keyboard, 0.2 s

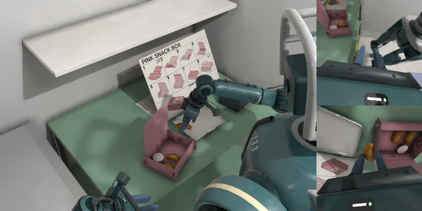R 103 830 876, -29 95 8, -26 0 -97, 33. L -25 738 461, 67 57 48, 58 0 -81, 26. Base. Camera 1727, 0 64 77, 100 0 0

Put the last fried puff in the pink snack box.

R> a26 f7 s27 i1 e11 j1 x3
